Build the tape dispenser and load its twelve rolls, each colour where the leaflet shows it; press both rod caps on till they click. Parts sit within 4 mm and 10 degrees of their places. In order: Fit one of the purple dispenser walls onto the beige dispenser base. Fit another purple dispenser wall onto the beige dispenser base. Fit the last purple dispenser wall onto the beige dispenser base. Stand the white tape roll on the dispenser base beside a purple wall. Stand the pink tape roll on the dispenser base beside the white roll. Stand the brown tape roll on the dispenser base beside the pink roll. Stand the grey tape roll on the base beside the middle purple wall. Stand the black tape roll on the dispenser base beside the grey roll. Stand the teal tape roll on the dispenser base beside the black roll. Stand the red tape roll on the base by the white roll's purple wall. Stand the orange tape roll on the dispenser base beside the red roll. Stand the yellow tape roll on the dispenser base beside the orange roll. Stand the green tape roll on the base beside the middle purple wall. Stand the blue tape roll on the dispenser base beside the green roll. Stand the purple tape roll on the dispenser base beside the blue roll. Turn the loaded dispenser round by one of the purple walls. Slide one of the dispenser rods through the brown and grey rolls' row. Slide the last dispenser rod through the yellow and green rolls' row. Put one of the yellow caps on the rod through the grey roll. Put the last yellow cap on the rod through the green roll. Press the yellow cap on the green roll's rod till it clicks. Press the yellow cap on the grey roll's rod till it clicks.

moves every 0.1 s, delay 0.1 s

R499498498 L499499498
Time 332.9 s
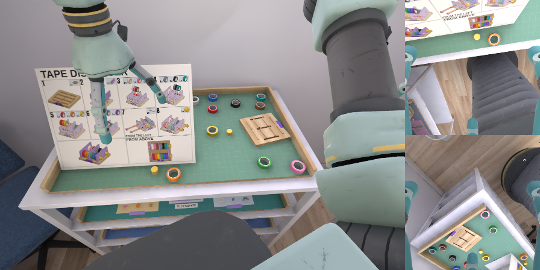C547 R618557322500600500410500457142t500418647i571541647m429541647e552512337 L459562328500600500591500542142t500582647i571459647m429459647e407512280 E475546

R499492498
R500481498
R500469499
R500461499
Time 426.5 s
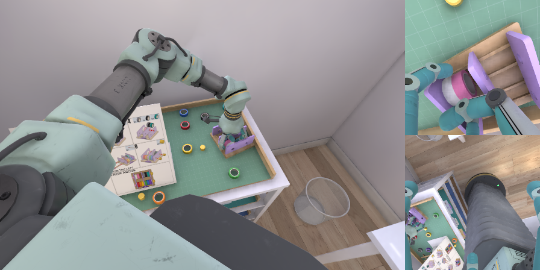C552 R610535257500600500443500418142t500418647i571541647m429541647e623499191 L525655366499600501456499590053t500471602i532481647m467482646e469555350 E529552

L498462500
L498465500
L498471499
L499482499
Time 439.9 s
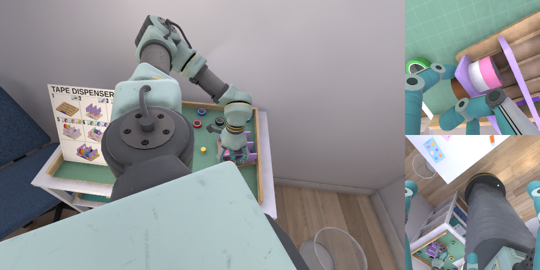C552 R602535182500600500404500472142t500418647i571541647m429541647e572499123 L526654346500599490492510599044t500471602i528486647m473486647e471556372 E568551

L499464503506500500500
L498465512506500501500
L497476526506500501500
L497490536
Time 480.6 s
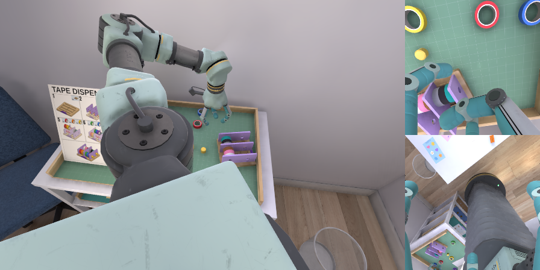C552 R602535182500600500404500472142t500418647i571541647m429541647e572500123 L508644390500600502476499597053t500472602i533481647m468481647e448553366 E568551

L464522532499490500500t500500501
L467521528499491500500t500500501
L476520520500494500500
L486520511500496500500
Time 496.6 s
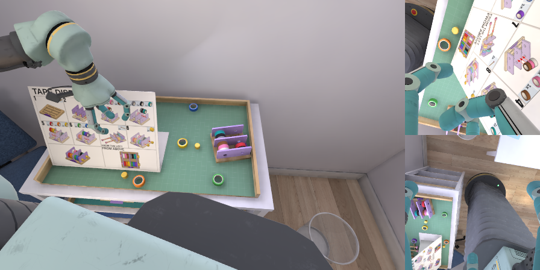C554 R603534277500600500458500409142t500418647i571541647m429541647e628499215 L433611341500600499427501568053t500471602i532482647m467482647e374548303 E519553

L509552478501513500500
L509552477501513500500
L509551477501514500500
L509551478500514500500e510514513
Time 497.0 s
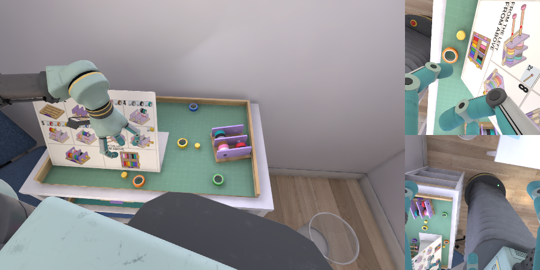C554 R603534277500600500458500409142t500418647i571541647m429541647e628499215 L437631333500600500440500580053t500471602i532482647m467482647e375554305 E519553

L508550479500513500500
L508547481500511500500
L505540485500508500500
L503530491
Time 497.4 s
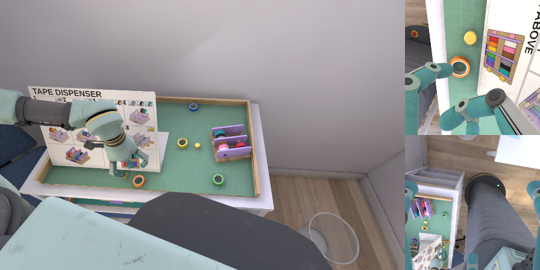C554 R603534277500600500458500409142t500418647i571541647m429541647e628499215 L440649325499600500454500589053t500471602i532482647m467482647e379560310 E519553

L501517496500502499500
L500506498
hold
hold
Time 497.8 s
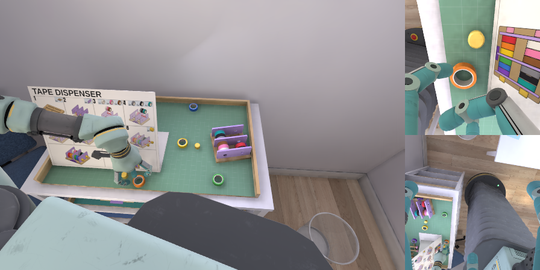C554 R603534277500600500458500409142t500418647i571541647m429541647e628499215 L440656324500600500456500590053t500471602i532482647m467482647e380562310 E519553

hold
L500506500501500500500
L500513500
L500517500
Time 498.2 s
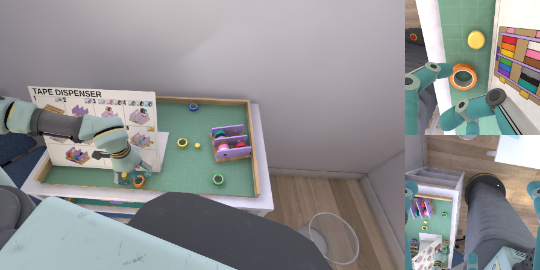C554 R603534277500600500458500409142t500418647i571541647m429541647e628499215 L440658324500600500456500590053t500471602i532482647m467482647e381564311 E519553

L499516500
L499510499
hold
hold
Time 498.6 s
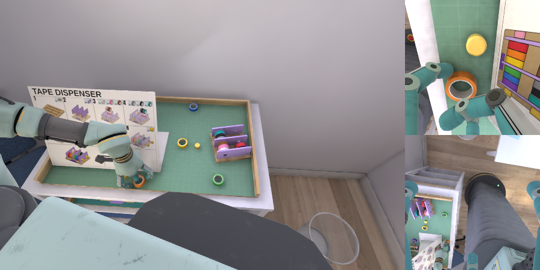C554 R603534277500600500458500409142t500418647i571541647m429541647e628499215 L440663324500600500456500590053t500471602i532482647m467482647e382566312 E519553

hold
Li492504500m508504500
hold
hold
Li496502499m505502499
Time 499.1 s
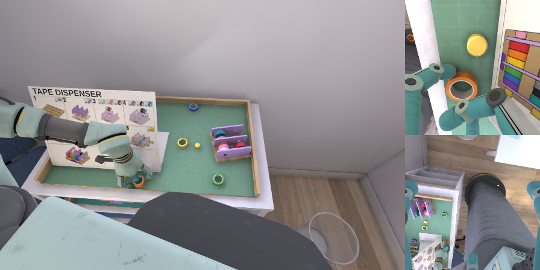C554 R603534277500600500458500409142t500418647i571541647m429541647e628499215 L440663324500600500456500590045t500471602i527485647m472484647e382566312 E519553

Li494503498m508503499
Li492503497m510504498
Li489502496m512504496
Li487501495m513503495
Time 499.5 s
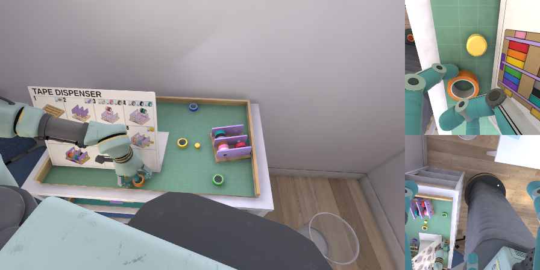C554 R603534277500600500458500409142t500418647i571541647m429541647e628499215 L440663324500600500456500590043t500471602i527487647m474486647e382566312 E519553

Li486500495m514502494
hold
hold
hold
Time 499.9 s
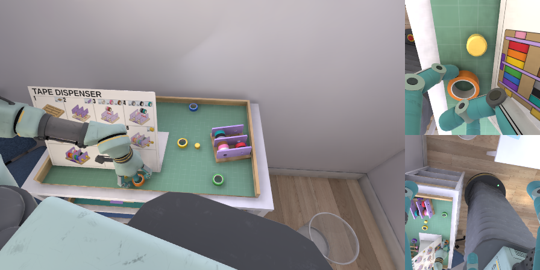C554 R603534277500600500458500409142t500418647i571541647m429541647e628499215 L440663324500600500456500590042t500471602i527486646m474487646e382566312 E519553

hold
L502486500i499500500m501499500
L506473500e501488503
L520466504500502501500
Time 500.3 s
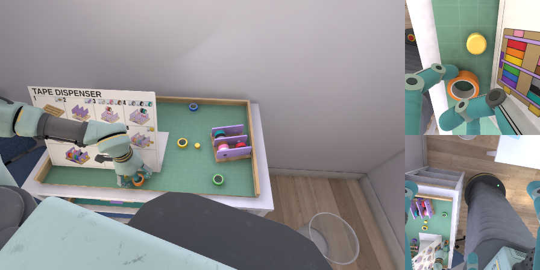C554 R603534277500600500458500409142t500418647i571541647m429541647e628499215 L441658324500600501456500590044t500471602i528486646m473486646e381564311 E519553

L536468507500504501500m502501500
L548471510500505500500
L553473511500505500500
L554475511500505500500
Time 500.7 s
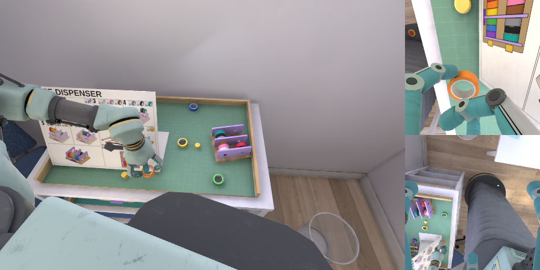C554 R603534277500600500458500409142t500418647i571541647m429541647e628499215 L456647328500600501461499592044t500471602i528486646m473486647e392561322 E519553

L555477511500505500500
L555484511500505500500e553495533
L556491511500505500500
L558496512500505500500
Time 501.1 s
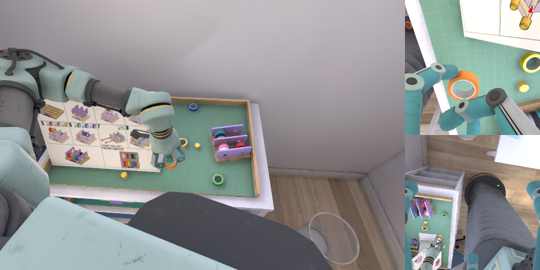C554 R603534277500600500458500409142t500418647i571541647m429541647e628499215 L477641332499600500467499594044t500471602i528486646m473487647e411560334 E519553

L559498512500505499500
L558500512500505499500
L558500513500505499500
L557500512500505500500
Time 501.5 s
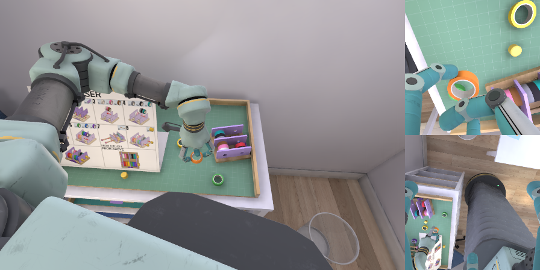C554 R603534277500600500458500409142t500418647i571541647m429541647e628499215 L499642337500600500473500596044t500471602i528486646m473487647e432562341 E519553

L557499512501505500500
L557499512501505500500
L557499513501505499500
L556499512500505499500
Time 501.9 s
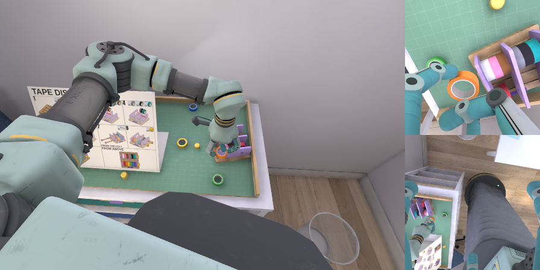C554 R603534277500600500458500409142t500418647i571541647m429541647e627499215 L521642342499600500480499598044t500471602i528486646m473487647e454563343 E519553

L552500511500505499500
L539505508
L524509505501502499500
L510508503
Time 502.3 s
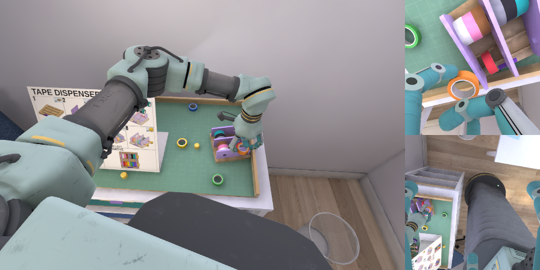C554 R603534277500600500458500409142t500418647i571541647m429541647e627499215 L537644346499600500484500599044t500471602i528486646m473487647e469565340 E519553

hold
hold
hold
hold
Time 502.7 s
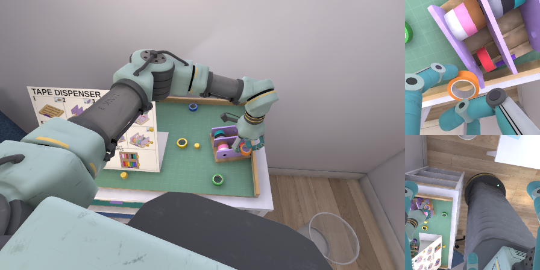C554 R603534277500600500458500409142t500418647i571541647m429541647e627499215 L538645346500600501485499599044t500471602i528486646m473487647e470566340 E519553

hold
hold
L498499499
hold
hold
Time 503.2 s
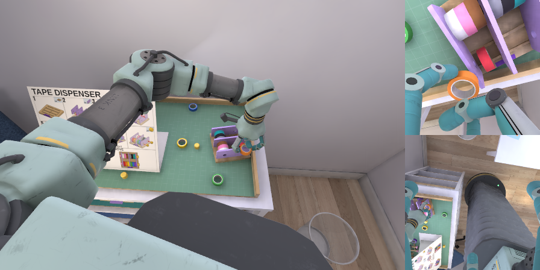C554 R603534277500600500458500409142t500418647i571541647m429541647e627499215 L538645346500600501485499599044t500471602i528486646m473487647e470566340 E519553

hold
hold
hold
L498504499498501500500
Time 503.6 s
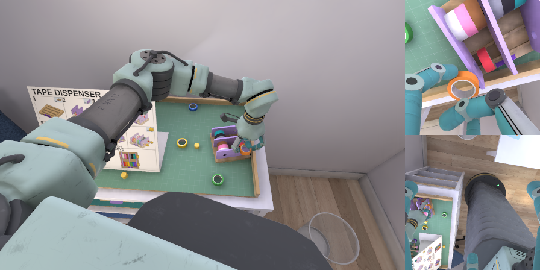C554 R603534277500600500458500409142t500418647i571541647m429541647e627499215 L538645346500600501485499599044t500471602i528486646m473487647e470566340 E519553

L497509499495501500500
L497514499493501500500
L498515500493500499500
L498516501493500499500
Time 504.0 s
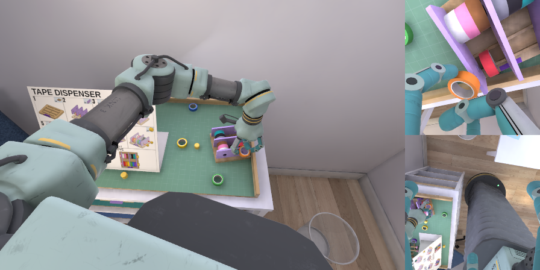C554 R603534277500600500458500409142t500418647i571541647m429541647e627499215 L537650346500600493486507599044t500471602i528486646m473487647e470570339 E519553

L498515503494500499500
L498511505495500499500
L498506506497500499500
L499501505
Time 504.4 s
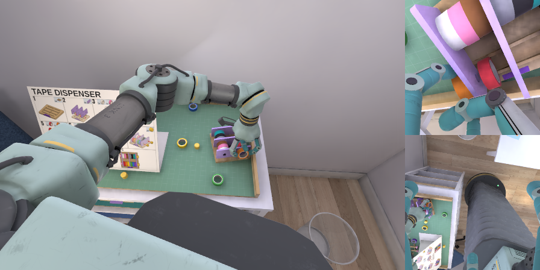C554 R603534277500600500458500409142t500418647i571541647m429541647e627499215 L537655348501599486486514598044t500471602i528486646m473487647e472573338 E519553

L499499501
L499497494502500500500
L499493489504500500500
L500483490505500501500
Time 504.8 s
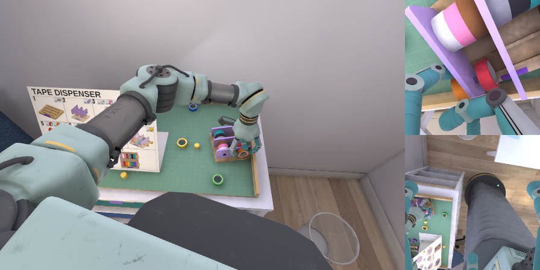C554 R603534277500600500458500409142t500418647i571541647m429541647e627499215 L537654347501599488486512598044t500471602i528486646m473487647e471573338 E519553

L500472495506500501500
L499465504506500501500
L497465512506500501500
L494476526505500501500
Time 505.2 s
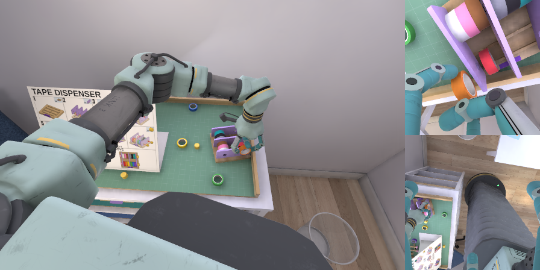C554 R603534277500600500458500409142t500418647i571541647m429541647e627499215 L537643348500600496486504599044t500471602i528486646m473487647e470565340 E519553

L493489535504500500500
L493505532502500500500
L496514520501500500500
L497513508
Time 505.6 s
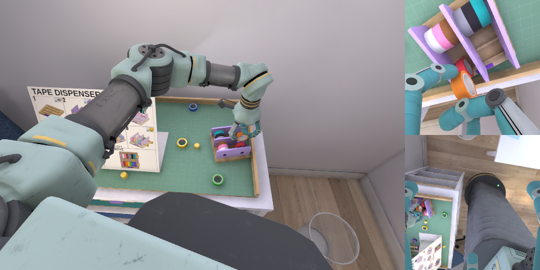C554 R603534277500600500458500409142t500418647i571541647m429541647e627499215 L536643359499600499486501599044t500471602i528486646m473487647e471564340 E519553

hold
L499499499501500500500
L499499498
hold
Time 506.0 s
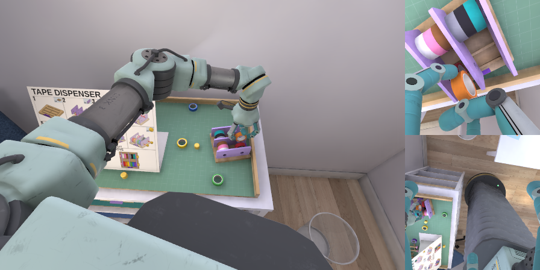C554 R603534277500600500458500409142t500418647i571541647m429541647e627499215 L535645360499600500486500599044t500471602i528486646m473487647e471565340 E519553

L499499499501500500500
L499499500505500500500
L499500501509500500500
L499503501508500500500
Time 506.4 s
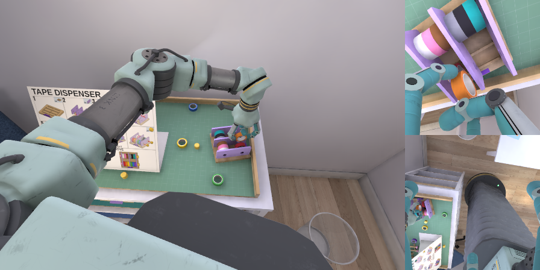C554 R603534277500600500458500409142t500418647i571541647m429541647e627499215 L536645360499600505486495599044t500471602i528486646m473487647e471565340 E519553

L499507500
L498513500498500499500
L498517500495500499500
L498519501493500499500
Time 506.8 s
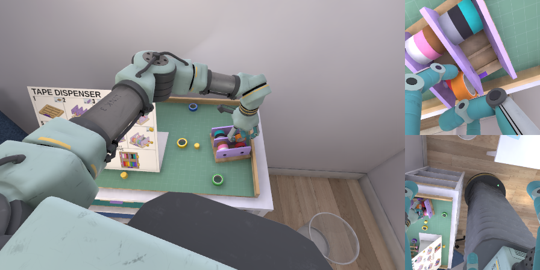C554 R603534277500600500458500409142t500418647i571541647m429541647e627499215 L535650361500600506486494599044t500471602i528486646m473487647e471568339 E519553

L499517499494500499500
L499513497
L500508494
L500504492
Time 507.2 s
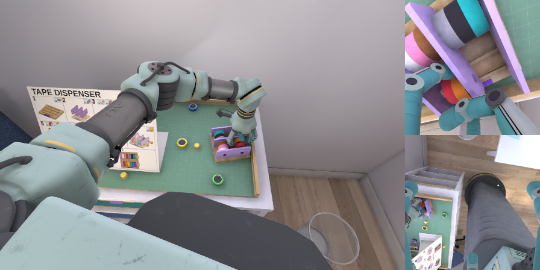C554 R603534277500600500458500409142t500418647i571541647m429541647e627499215 L536656360500600500486500599044t500471602i528486646m473487647e472572338 E519553

L500501490
L500500490
L499500492
L499500495
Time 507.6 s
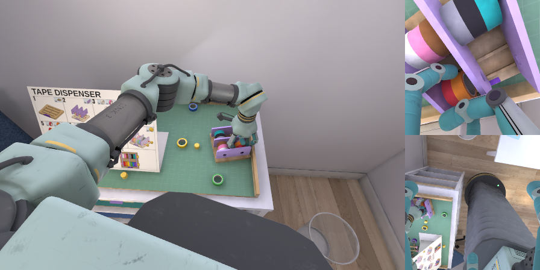C554 R603534277500600500458500409142t500418647i571541647m429541647e627499215 L536657357500600500486500599044t500471602i528486646m473487647e472573338 E519553

hold
hold
hold
hold
Li503498500m497498500
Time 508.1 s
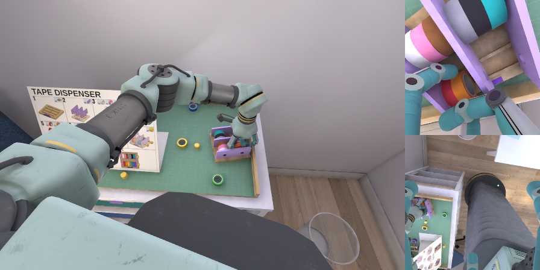C554 R603534277500600500458500409142t500418647i571541647m429541647e627499215 L536657356500600500486500599044t500471602i528486646m473487647e472573338 E519553

hold
hold
Li503498500m497498500
Li503497500m497497500
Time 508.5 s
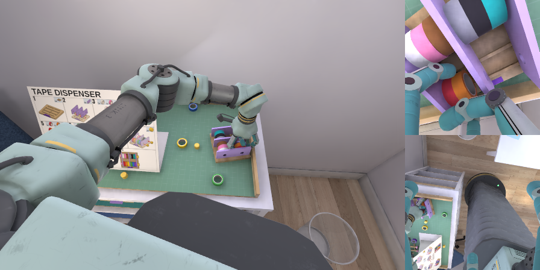C554 R603534277500600500458500409142t500418647i571541647m429541647e627499215 L536657356500600500486500599048t500471602i530484646m470485647e472573338 E519553

Lm498497500
Li501498500
hold
hold
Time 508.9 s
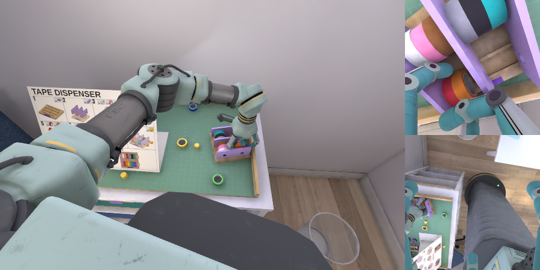C554 R603534277500600500458500409142t500418647i571541647m429541647e627499215 L536657356500600500486500599053t500471602i533481647m468482647e472573338 E519553

L498486499
L497474500500501500500
L490465501499507501500
L480468501498515502500
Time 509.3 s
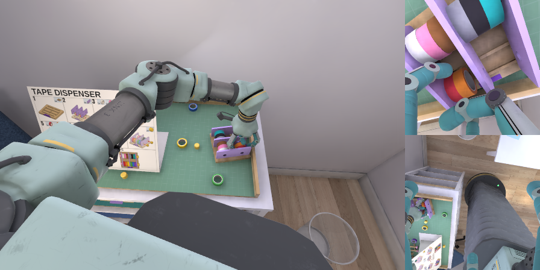C554 R603534277500600500458500409142t500418647i571541647m429541647e627499215 L536651356500600500487500599053t500471602i533481647m468482647e470568339 E519553

L468475503498524503500
L460483504498530503500
L456488505497533504500
L455489505497534504500
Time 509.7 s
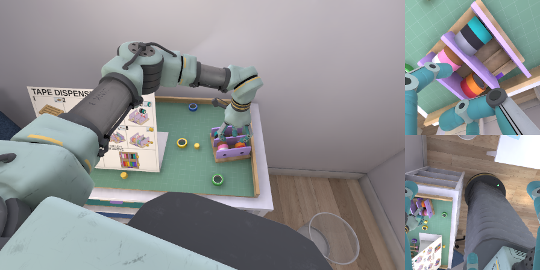C554 R603534277500600500458500409142t500418647i571541647m429541647e627499215 L524643358496600499518502598053t500471602i533481647m468482647e460560342 E519553

L456493504497534504500
L457498504496535504500
L458506504495535504500
L459512505495534504500
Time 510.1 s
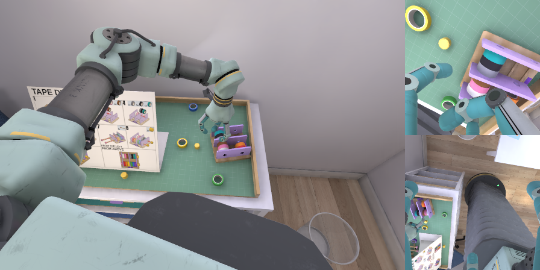C554 R603534277500600500458500409142t500418647i571541647m429541647e628499215 L508641360490599497558508581053t500471602i533481647m468482647e450555343 E519553

L458517504494534504500
L459519503494534503500
L459519504494534503500
L462520503494532503500
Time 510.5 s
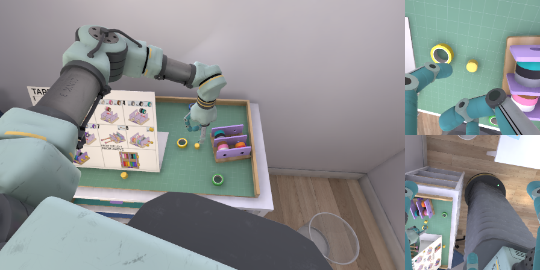C554 R603534277500600500458500409142t500418647i571541647m429541647e628499215 L493648361484599496587516547053t500471602i533481647m468482647e443556343 E519553

L471521503496524503500
L481520501497515502500
L491514500499507501500
hold
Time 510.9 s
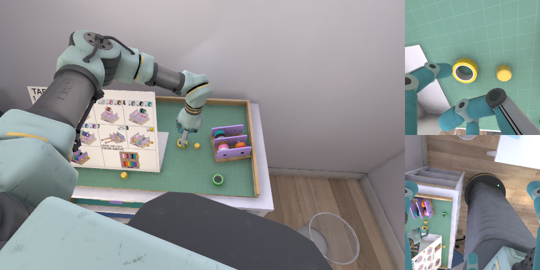C554 R603534277500600500458500409142t500418647i571541647m429541647e628499215 L483656363480598495596521520053t500471602i533481647m468482647e441559343 E519553

hold
hold
hold
L499505499
L499512499501500499500
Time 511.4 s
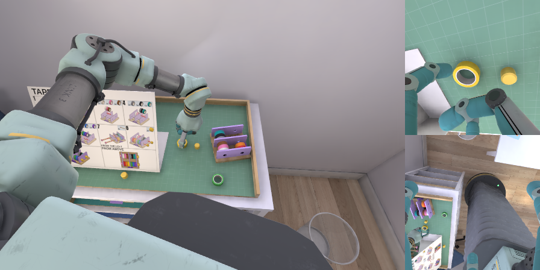C554 R603534277500600500458500409142t500418647i571541647m429541647e628499215 L483657363479598496596521519053t500471602i533481647m468482647e441560343 E519553

L499517499
L500516500
L499510500
hold
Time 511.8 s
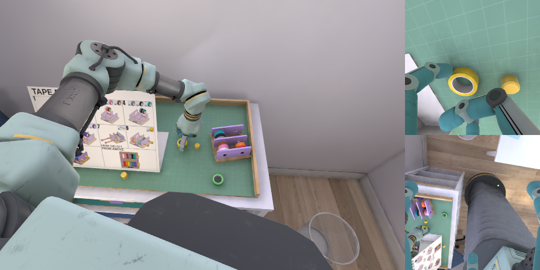C554 R603534277500600500458500409142t500418647i571541647m429541647e628499215 L483663363480598496596520519053t500471602i533481647m468482647e442564342 E519553

hold
L499499498
hold
Li492505500m508504500
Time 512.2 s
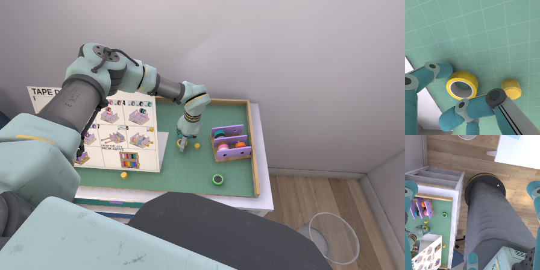C554 R603534277500600500458500409142t500418647i571541647m429541647e628499215 L483663363480598496596520519053t500471602i533481647m468482647e442564342 E519553

hold
hold
Li496502500m504502500
Li494502500m506502499
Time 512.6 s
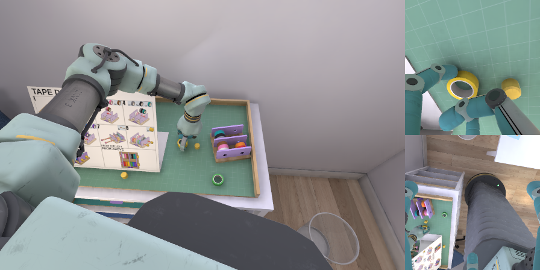C554 R603534277500600500458500409142t500418647i571541647m429541647e628499215 L483663363480598496596520519044t500471602i527485647m473485647e442564342 E519553

Li491502499m508503498
Li489502498m510503497
Li488502497m511503496
Li487502495m513502495
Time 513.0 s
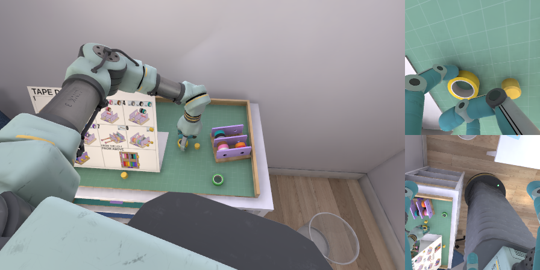C554 R603534277500600500458500409142t500418647i571541647m429541647e628499215 L483663363480598496596520519043t500471602i526486648m474487647e442564342 E519553

Li486501494m514501495
hold
hold
L501485499500499500500i499500500m502499500
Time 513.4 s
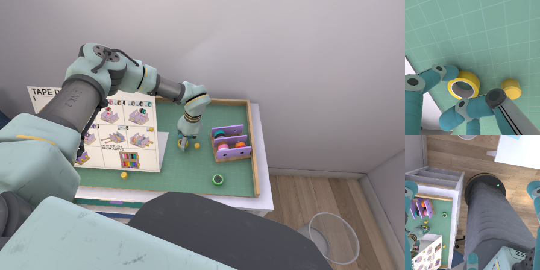C554 R603534277500600500458500409142t500418647i571541647m429541647e628499215 L483663363480598496596520519042t500471602i526486646m474487646e442564342 E519553

L504472498500496499500m501499500
L516464495502486498500
L528466490504475497500m502500500
L539468487506467497500
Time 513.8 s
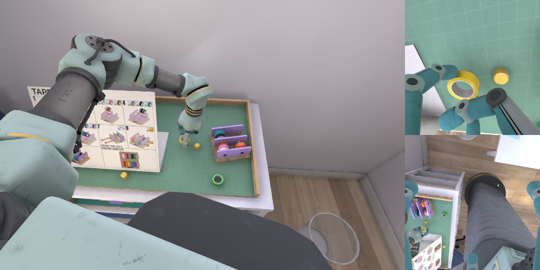C554 R603534277500600500458500409142t500418647i571541647m429541647e628499215 L489653361483598496592518535044t500471602i527485647m473486647e442558343 E519553

L541470486506464497500
L542472486506463497500
L542474486506463496500
L543480485505464496500
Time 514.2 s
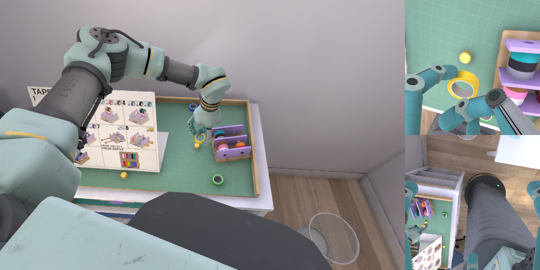C554 R603534277500600500458500409142t500418647i571541647m429541647e627499215 L504642356489599497567510574044t500471602i527485647m472486647e448555343 E519553

L544487484504463496500
L546495484504463496500
L547500484503463496500
L547503485503464495500
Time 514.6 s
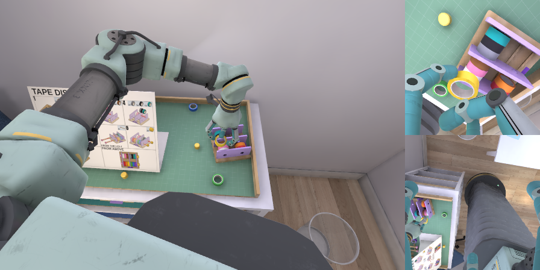C554 R603534277500600500458500409142t500418647i571541647m429541647e628499215 L522640351495600498526503597044t500471602i527485647m472486647e459558343 E519553

L545505485502465495500
L536509488502472496500
L524512491501481497500
L511509495501490498500
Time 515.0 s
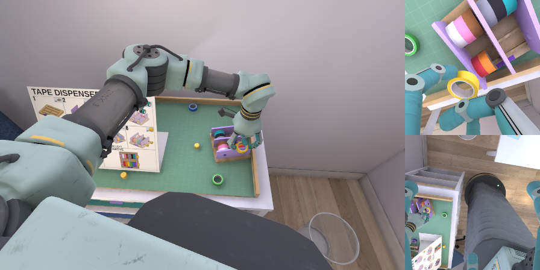C554 R603534277500600500458500409142t500418647i571541647m429541647e627499215 L536643346500600499489501599044t500471602i527485647m472486647e469565340 E519553

hold
hold
hold
hold
